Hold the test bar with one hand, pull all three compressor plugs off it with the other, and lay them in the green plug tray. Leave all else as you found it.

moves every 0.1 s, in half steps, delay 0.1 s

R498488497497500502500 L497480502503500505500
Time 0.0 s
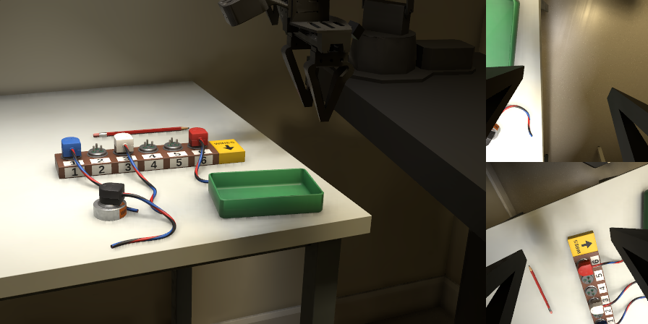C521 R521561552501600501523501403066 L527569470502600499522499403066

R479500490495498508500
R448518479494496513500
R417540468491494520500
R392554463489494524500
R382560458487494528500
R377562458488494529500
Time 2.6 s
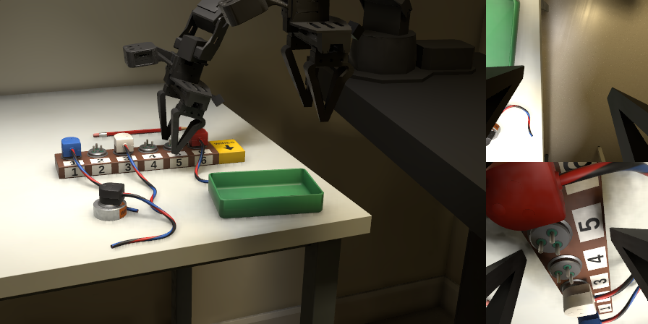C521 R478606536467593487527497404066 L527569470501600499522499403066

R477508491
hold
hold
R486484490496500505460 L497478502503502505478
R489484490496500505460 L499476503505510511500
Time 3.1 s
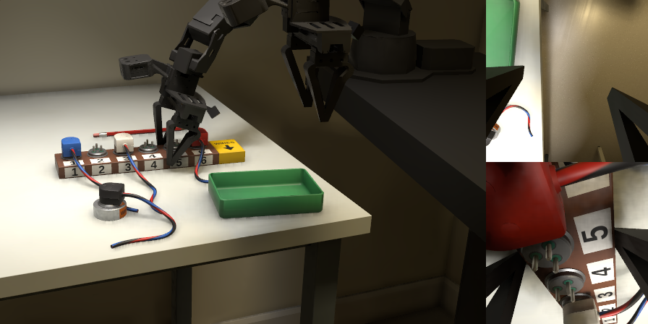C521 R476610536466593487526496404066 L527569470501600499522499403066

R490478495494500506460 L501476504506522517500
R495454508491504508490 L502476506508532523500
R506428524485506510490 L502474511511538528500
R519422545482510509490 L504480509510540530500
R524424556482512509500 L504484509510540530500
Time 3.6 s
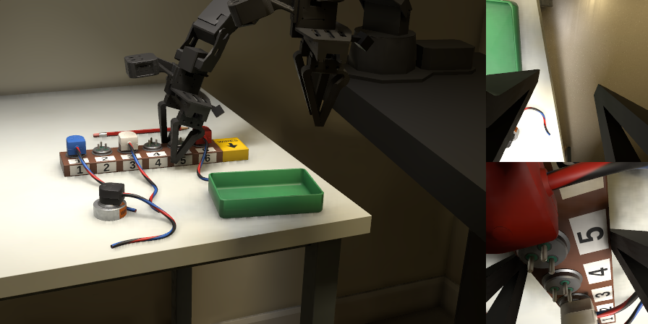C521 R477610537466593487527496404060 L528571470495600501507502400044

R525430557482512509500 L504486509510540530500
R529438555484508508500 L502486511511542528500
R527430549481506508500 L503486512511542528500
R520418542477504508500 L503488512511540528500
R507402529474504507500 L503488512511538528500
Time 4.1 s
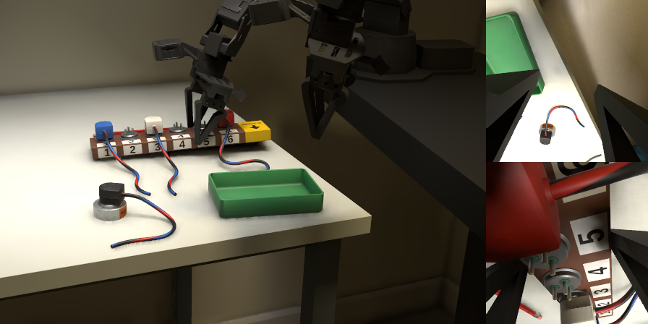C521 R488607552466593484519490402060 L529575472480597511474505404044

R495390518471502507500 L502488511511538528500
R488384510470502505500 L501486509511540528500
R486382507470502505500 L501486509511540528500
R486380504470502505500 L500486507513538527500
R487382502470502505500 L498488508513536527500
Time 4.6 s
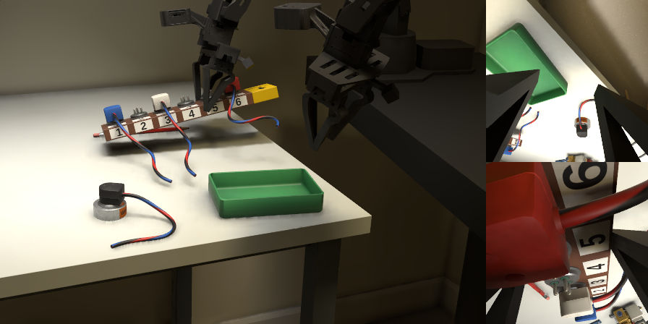C521 R489594558468590471519477405060 L531579473471593522446503416044

R491384489471496507500 L497486507511532524500
R496392476475490509500 L497482507510526522500
R512420459482480509500 L498476504508516516500
R524446441488472508500 L496472505508508512500
R534458428493462507500
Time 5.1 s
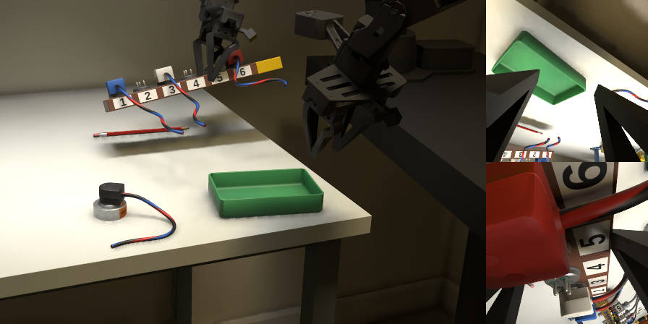C521 R491583557472587460524466409060 L531582474467589532430500429044

R542460418494458509500 L494468502
R547464415495454510500
R548470416497454509500
R546476417498454511500
R543484419500458512500
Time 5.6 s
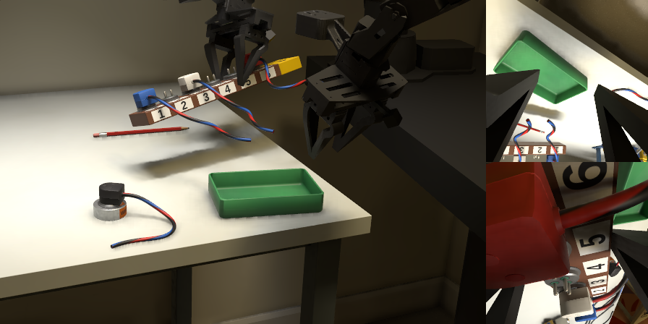C521 R502582543484587454551467420060 L531582474467588533429500429044

R532514436508470516500
R519546456517482522500
R505566471520492527500
R493570478520498530500
R491568482517498530500
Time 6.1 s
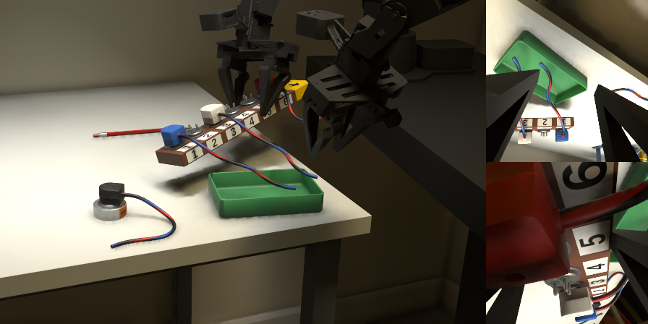C521 R509593535483591463565482426060 L531582474467588533429500429044

R494564483514496525500
R495550482508494519500
R496538486504494514500
R498532497504496507500
R502526506506498501500
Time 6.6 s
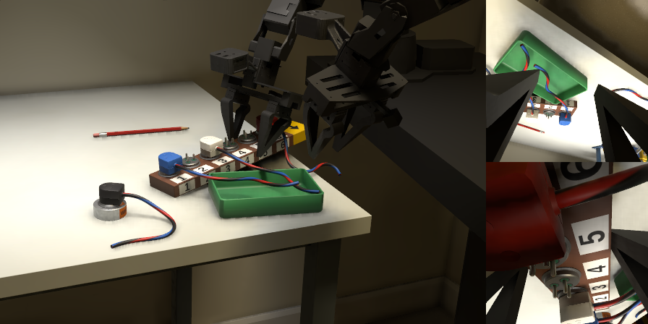C521 R509606534473592472566496425059 L531582474467588533429500429044

R501516509504498499500
hold
hold
R498496501
L492470503
L470478517508500509500
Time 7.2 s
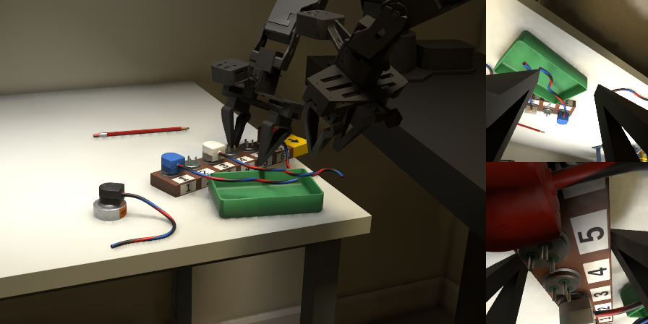C521 R509610535473593474566498425060 L531582474467588533429500429044

L436488537512498511500
L399498561515498516500
L380506576518498517500
L371504584519498519500
L366500587520498520500
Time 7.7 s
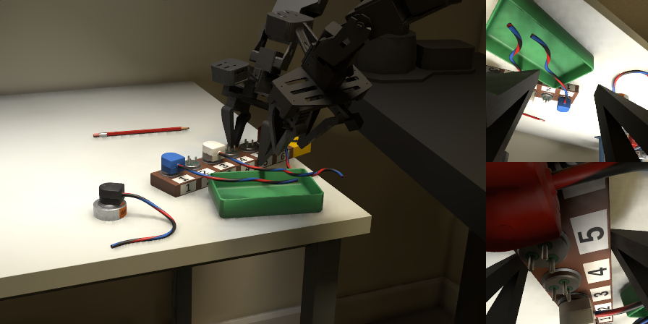C521 R509610535473593474566498425060 L518584483462584539429501429044

L365498590520498520500
L368498591523498521500
L372504593525498524500
L379514593527498527500
L399520583529498529500
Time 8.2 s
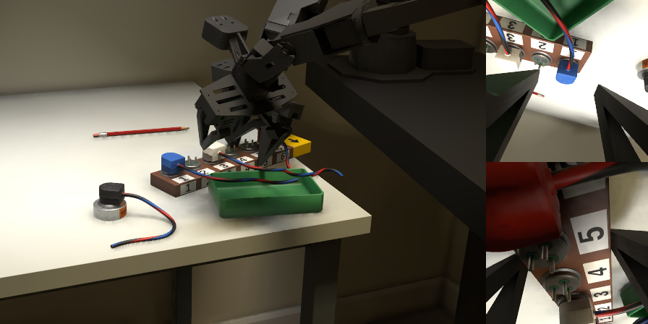C521 R509610535473593474566498425060 L494590501452573549430502429044

L425522568529498529500
L452508548522500524500
L471492529515498516500
hold
L487470509507498507500
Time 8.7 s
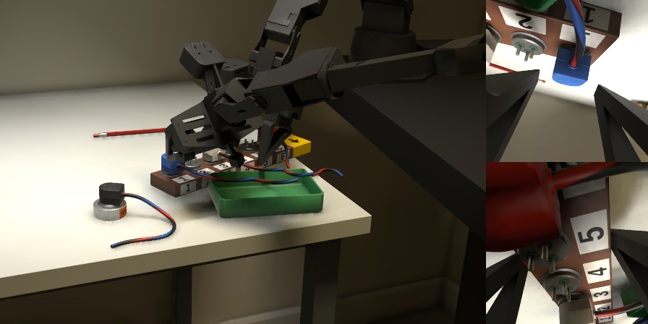C521 R509610535473593474566498425060 L483598511444560557430502429044

hold
hold
L482484512
L473496517506500506500
L472504523
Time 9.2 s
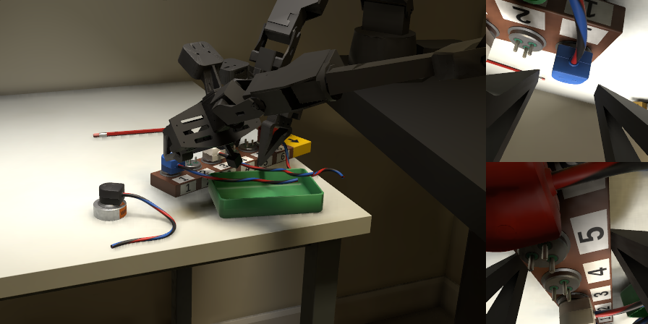C521 R509610535473593474566498425060 L482598511443558558430502428044

L477500527505502504500
L483488521
L489480517
hold
hold
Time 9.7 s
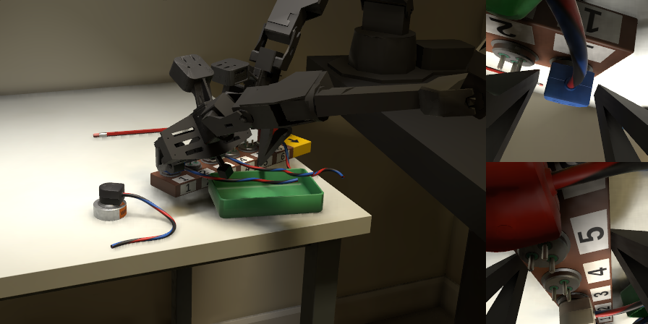C521 R509610535473593474566498425060 L479603514443558559430503429044

R510522522508500495500 L493470507503500505460
R519544540515502490500 L492470505503500505460
R521548543517502489500 L492470505502500503465
R521548543 L489462505502500506500
L480424510501498521500
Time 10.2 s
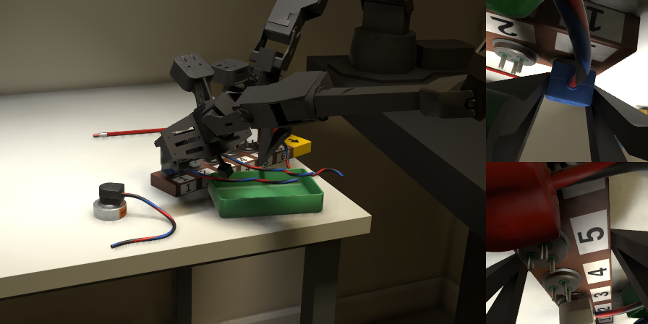C521 R510610535473593474566498425060 L479603515443558558430503429027

L468382514500498533500
L464366514511498528500
L463356510525496517500
L464354507538494504500
L464358504546490497500
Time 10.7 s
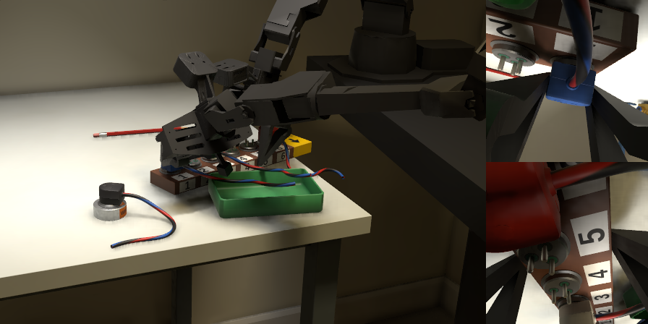C521 R510610535474593475565498424060 L479602515442557558429501429027

L466360506532492508500
L465364509512494526500
L465366513496496538500
L468366514489498545500
L468366509502498532500
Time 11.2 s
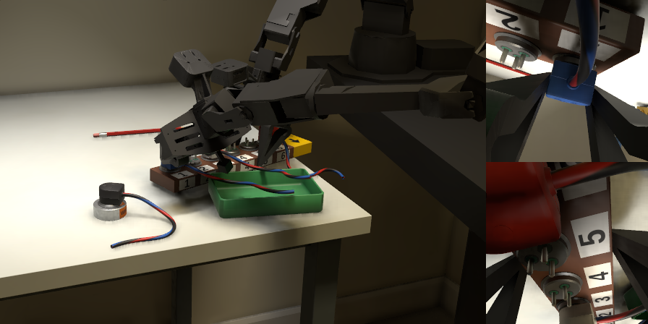C521 R510611535474593475565498424060 L479601516443556560431505428027

L469364504523498516500
L468364499538494499500
L469362496545490492500
L469362501529492505500
L468362506509496525500
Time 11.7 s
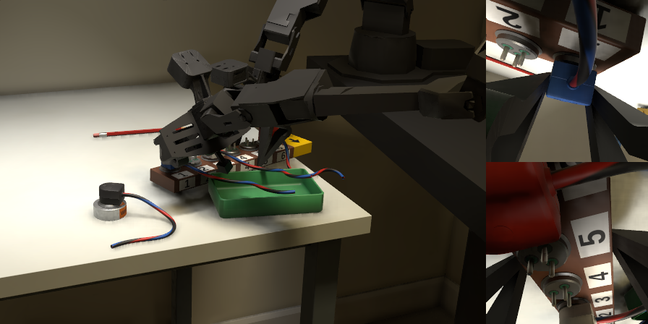C521 R510611536474593475565498424060 L479601516443556561431508428027

L468364509495498539500
L467364512486498545500
L468362509502498532500
L469360504521498515500
L467358500539496501500
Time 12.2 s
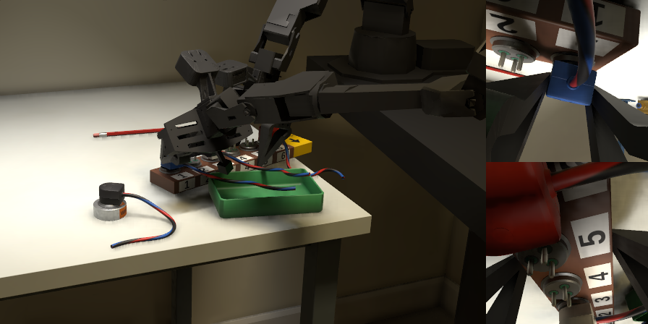C521 R510611536474593475565498424060 L479601516440556557430497429027

L468358499546492494500
L468360502530492506500
L468362506509496525500
L469364511493498540500
L468362514486500545500
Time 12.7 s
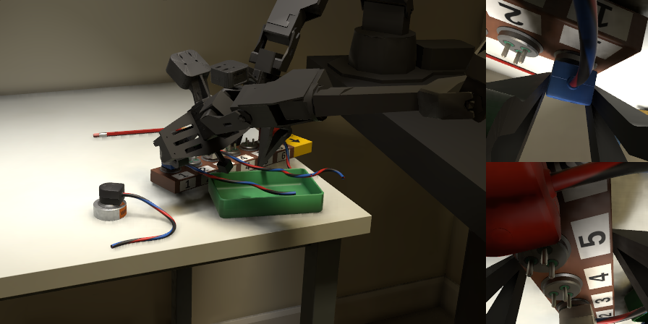C521 R510611536474593475565498424060 L479601516444555562431510428027

L468362509500498533500
L469360504521498515500
L467358500537494502500
L467358497547490491500
L467360497541490497500
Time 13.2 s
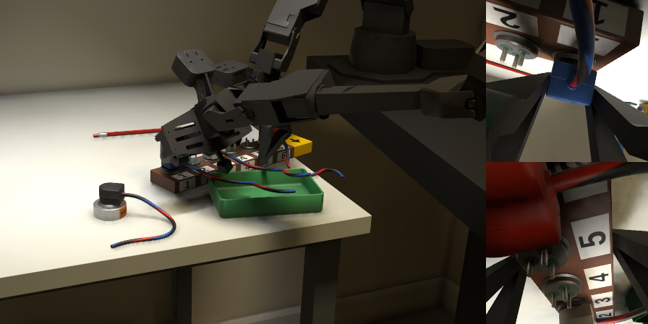C521 R510611536474593475565498424060 L479601516442556559430503429027

hold
L466360503
hold
L466362503520492513500
hold
hold
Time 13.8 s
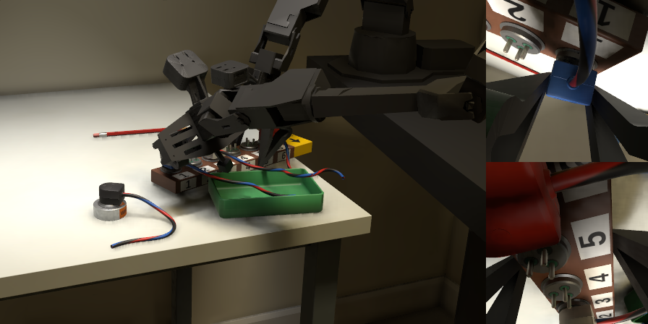C521 R510611536474593475566498424060 L479600515446555563432515429027

hold
L467366507507494526500
L466370510498498537500
L467372512486500548500
L467372512484500549500
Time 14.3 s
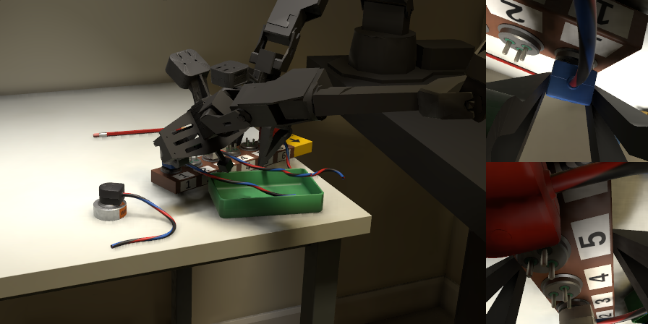C521 R510611536474593475565498424060 L479601516444556562431511428027

L468370506500498533500
L468368499520496513500
L469368496537494498500
L470368494546490489500
L469366496540490495500
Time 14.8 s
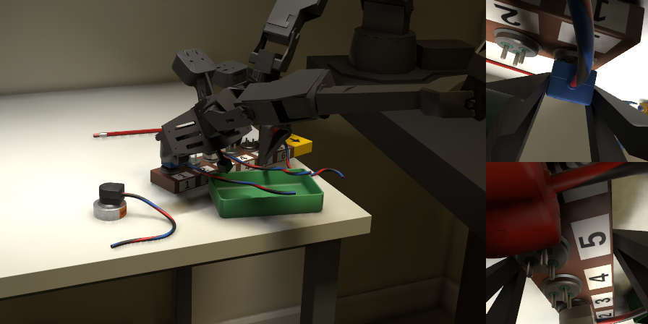C521 R510611536474593476565498424060 L479600516442555559430503429027

hold
hold
hold
L469372504506496524500
L468372506496498534500
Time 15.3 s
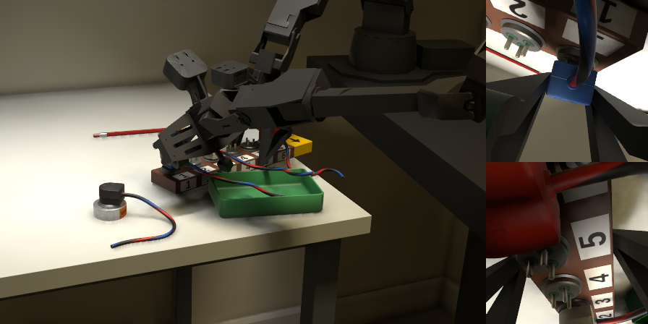C521 R510611536474593476565498424060 L479600516445554563432515428027

L468374509483500544500
L467372512483500547500
L467368507500500533500
L465368501521498515500
L466368496538494499500
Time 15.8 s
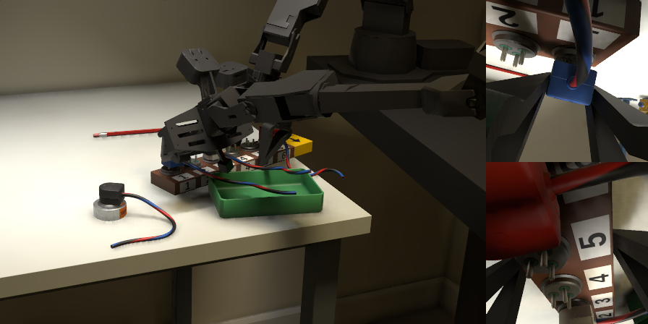C521 R510612536474594476565498424060 L479601517440556557430497429027

L465368494545490492500
L468376495537490495500
L476396496
hold
hold
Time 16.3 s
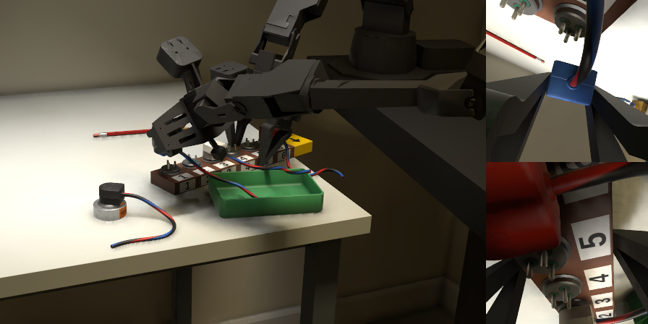C521 R510612536474594476565498424060 L476595514442551563434517427027

R504510514506498498500 L501418497499504506500
R493486500497500502510 L511420483490508499500
R490480495 L523414469480512494500
R491476494495500503500 L528408458476514492500
R499458498 L530402452470516491500
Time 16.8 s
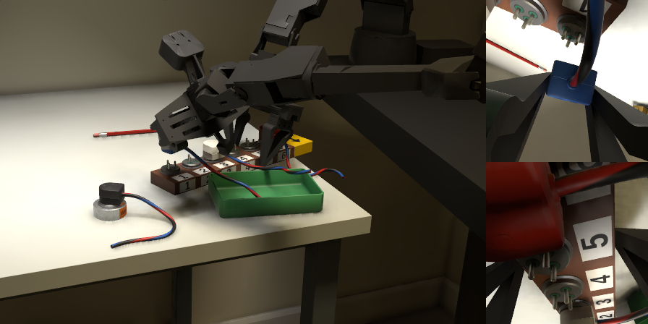C521 R510612537474594476565498424066 L480593512449560561431514429027

R506436501 L534398454470518491500
R502410496493500504500 L541398464470518491500
R501398490 L550402477471520492500
R517408508497500499500 L566422495470520491500
R539422530503500493500 L577438512470520491500
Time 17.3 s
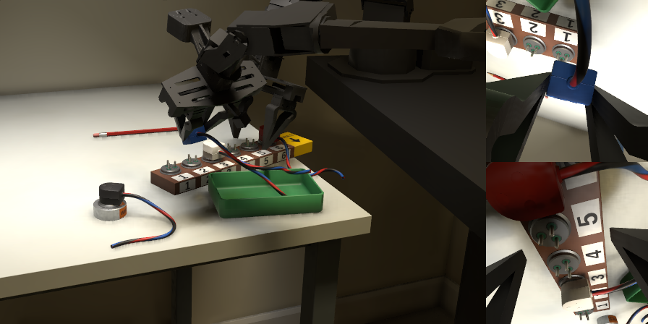C521 R511604538474594476565498424066 L487587503463577551425507434027

R561442553507500488500 L577446526476518492500
R574466566511502483500 L567448530481516496500
R566500557510502486500 L542444520
R550526544510502489500 L517438511
R530526524
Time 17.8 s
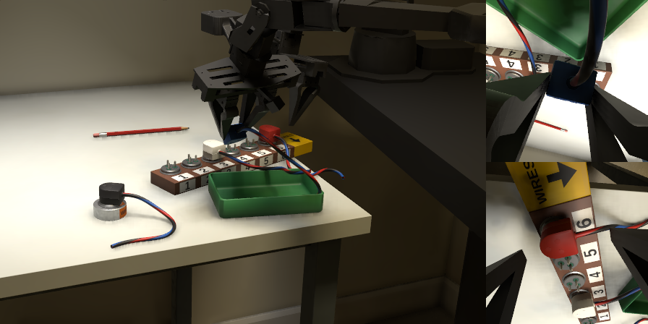C521 R523598549484597484564498423066 L503588506477590538418503443027

R513512508501502497500
R506504501
hold
L492442503
L484438501504500507500
L476432496503500505500
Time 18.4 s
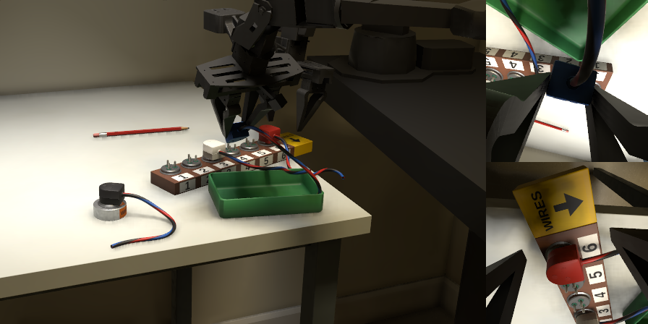C521 R525601551485598486563498423066 L503587505477590538418503443027

L471428495
L476446492
L481456493
hold
L492470503
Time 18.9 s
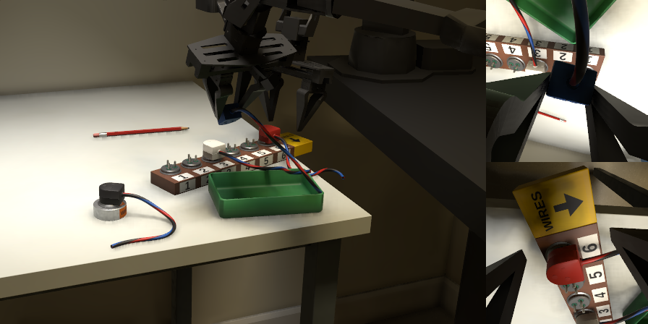C521 R525601551485598486563498423066 L500580504477590538418502443027

hold
hold
hold
hold
hold
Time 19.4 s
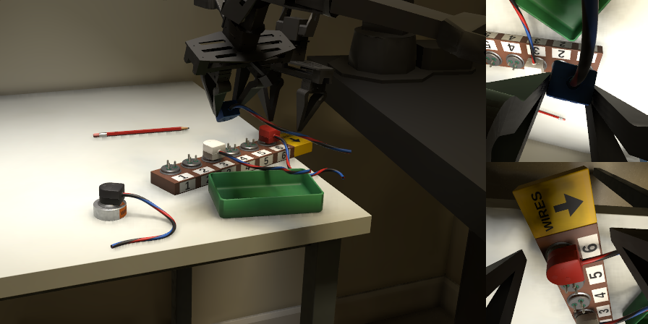C521 R525601551485598486563498423066 L499579504477590538418502443027

hold
hold
hold
hold
hold
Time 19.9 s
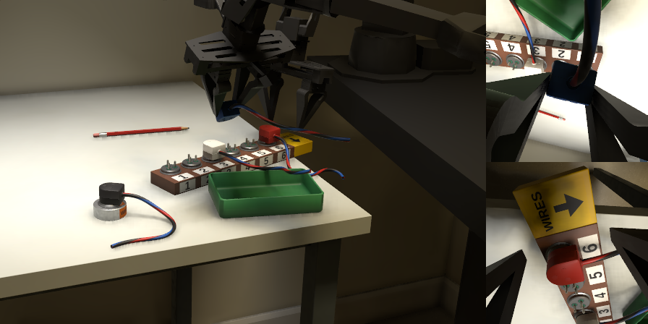C521 R525601551485598486563498423066 L499579504477590538418502443027

hold
hold
hold
hold
R499500496 L496478505
R494510494 L503486512506500506500
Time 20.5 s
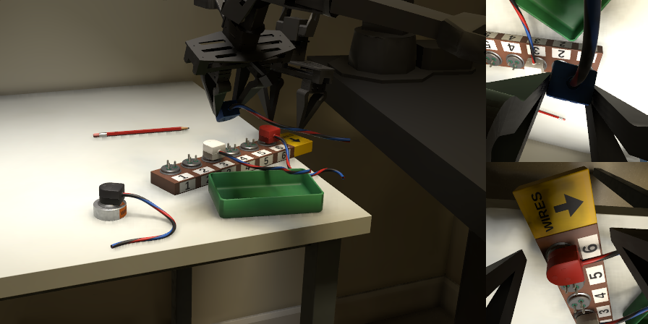C521 R525601551485598486563498423066 L499579504477590538418502443027

R487522492497500502500 L512502518510500508500
R482530488495500503500 L516534518510502508500
R480534484 L513544520511502510500
R485532484495500503500 L510570515
R486528483 L504584509
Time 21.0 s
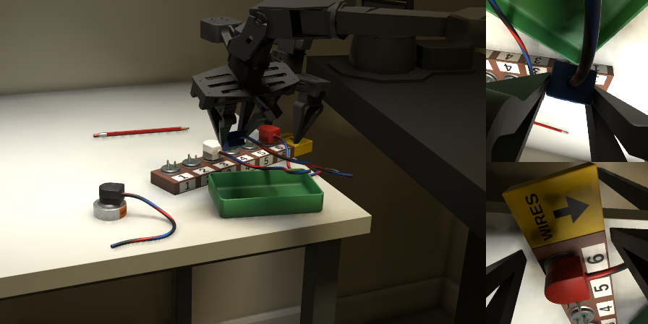C521 R524607550485598486563498423066 L502593506477589539417503444027

R489516483 L500574507
L499562506
L499534506
R491492487
hold
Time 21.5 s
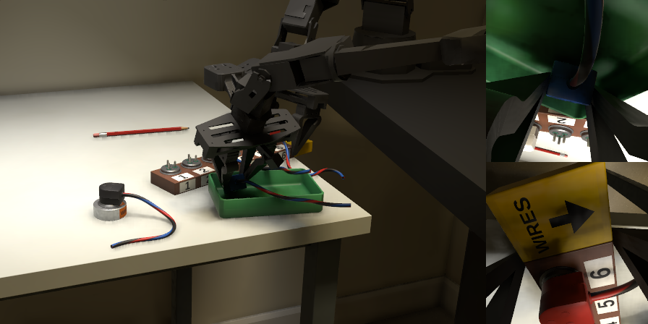C521 R524611550485598485563498423066 L503607506476588541418503444027

L499492506501500502500
hold
hold
R492492488497502502460 L499492506501500502510
R492492488497502502460
R492492488497500502460
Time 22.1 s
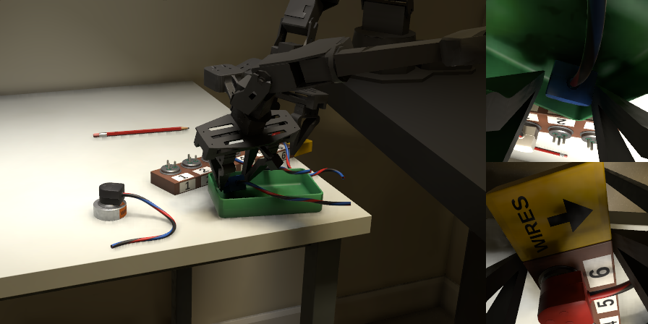C521 R523611550485598485563498422060 L503608506475588541418503443037

R492492488497500502490
R492492488497500502490 L496480505
R492492488497500502490 L496444501503500505500
L496404493504498507500
L498372494507498507500
L496346505510496512507
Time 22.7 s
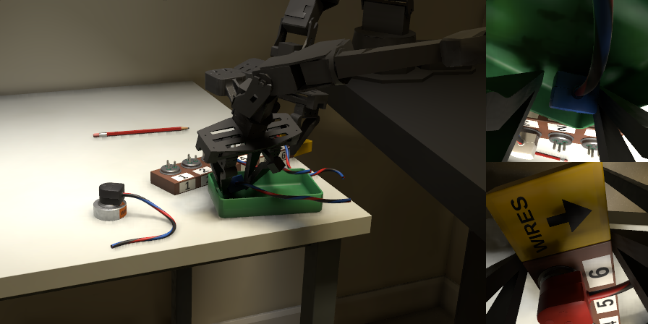C521 R523611550485598485563498422060 L504609505477589539418504444037

L494362530516492518500
L492392558521486522500
L490422588526480526500
L489444605530480528500
L482462607533482533500
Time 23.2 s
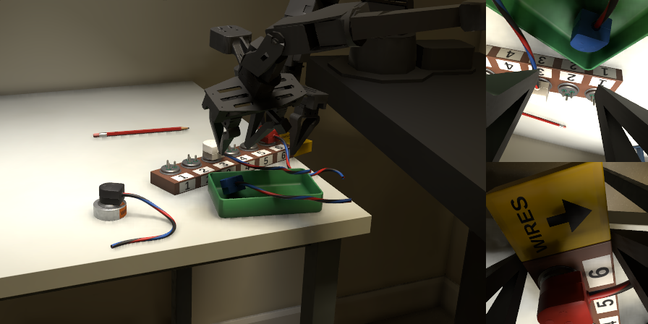C521 R523611550485598485563498422060 L503594508469585543421503438044

L471488595533488533500
L465506571532492531500
L462508548527496527500
L468498528520496520500
hold
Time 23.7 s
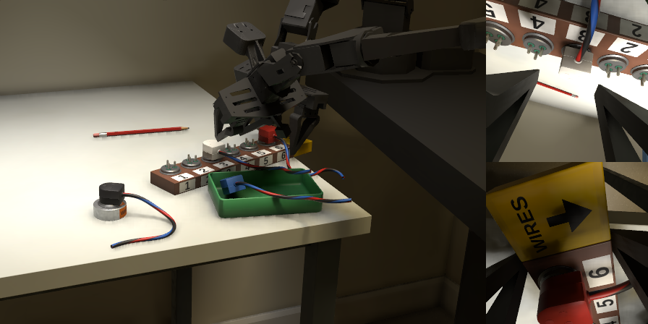C521 R523611550485598485563498422060 L500595526450567555428503431044

L486474512
hold
L488472510
L480482513508500509500
L470494517512498511500
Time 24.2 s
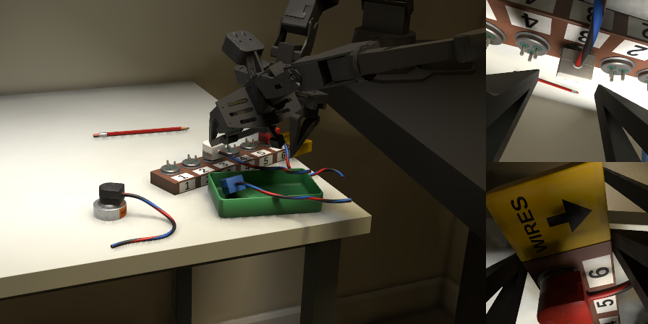C521 R523611550485598485563498422060 L499597528447563557428503430044

L468504521511498510500
L470502524509498506500
L477492520
L485482514
hold
